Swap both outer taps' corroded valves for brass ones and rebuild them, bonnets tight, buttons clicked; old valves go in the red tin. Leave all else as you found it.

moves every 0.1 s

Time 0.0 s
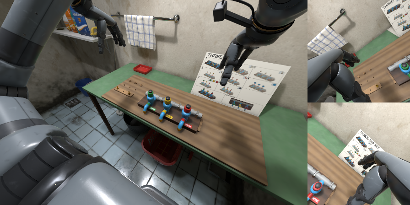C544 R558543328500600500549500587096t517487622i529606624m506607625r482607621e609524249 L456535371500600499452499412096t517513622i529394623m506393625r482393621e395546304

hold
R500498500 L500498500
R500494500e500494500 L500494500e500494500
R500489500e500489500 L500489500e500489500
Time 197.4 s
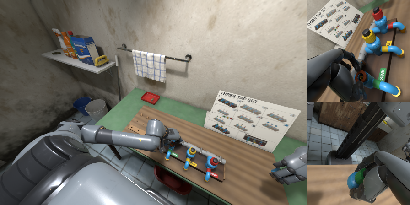C544 R627624272500600500407500464036t517520624i526573625m506572624r486543556e624544208 L527652317500600499405499468012t518474607i526434609m506456567r487459560e414598305

L500507499
L499504499
hold
hold
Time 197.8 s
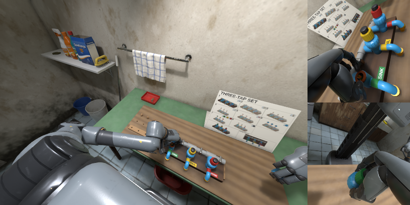C544 R628624272500600500407500464036t517520624i526573625m506572624r486543556e624544208 L527655317500600500405500468012t518474607i526434609m506456567r487459560e414598305

R489500504500497500500 Lt500499500i500502499
R477500510500493500500 Lt499500500i500501500
R465499515500489500500 Lt500501500i500499500
R456499519500486500500 L500499501t500502500i500498500
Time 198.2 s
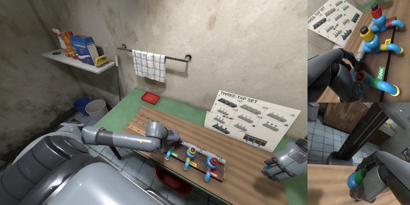C544 R621625275500600500410500457036t517520624i526573625m506572624r486543556e624545211 L527655317500600500405500468012t517474608i526434609m506456567r487459560e414598305

R452500520500485500500e500505525 L500495501500499500500t500503500i500497500
R452500520500485500500e499505528 L500488501500498500500t500506500i501494500m500500503r500501502
R452499520500484500500e497506531 L501479502500497500500m500500505r500501504
R452499520500484501500e495508534 L502471506500495500500m500500506r500501505
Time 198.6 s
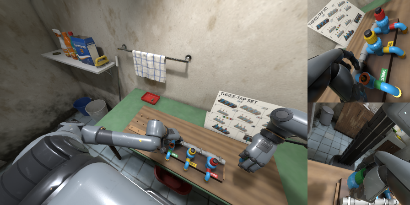C544 R601625284500600500422500438036t517520624i526573625m506572624r486543556e624549222 L527652318500600500406499466019t517479607i526429609m506456568r487459561e414598305

R452499520500485501500e493509536 L499462511500492500500m500500505r500500504
R452499520500485500500e490507538 L494457517500490500500r500500503
R452500520500484500500 L479467523500490500500
R452499520500485500500 L464481528500490500500e470466496
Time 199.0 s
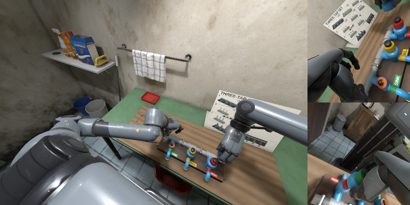C544 R578624294500600500441500419036t517520624i526573625m506572624r486543556e619551238 L523634325500600500412500453022t517481607i526427609m506456574r487460566e411591308

R451499520500485500500 L456493530500490500500
R451500520501484500500 L454498530500491500500
R452500520501484500500e472507540 L454500530500491500500
R453499520500485500500e468504539 L454499530501491501500
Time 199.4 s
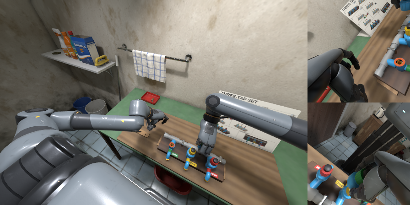C544 R557625303500600500462500408036t517520624i526573625m506572624r486543556e610555256 L504632338500600499419500441022t517481607i526427609m506456574r487460566e397574302

R453500519500485500500e464503538 L454500530501491501500
R452500519501484500500e461503535 L454500529500491500500
R453502519501484501500e457506532 L454500529500491500500
R456505518500484501500e455506528 L455499530500491500500
